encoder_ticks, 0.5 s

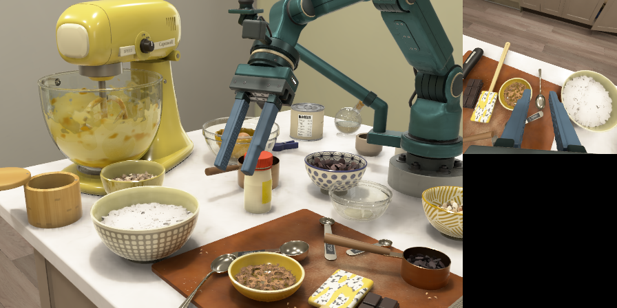R joints 24 39 63 20 42 151, 454 -185 916, 64 -4 -77, -8 -100 -2, 30. Camera 1026 115 1141, -84 -45 -31, -47 88 0
2318,2492,2768,2270,2523,3762,30

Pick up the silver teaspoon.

2296,2680,2674,2296,2394,3743,30
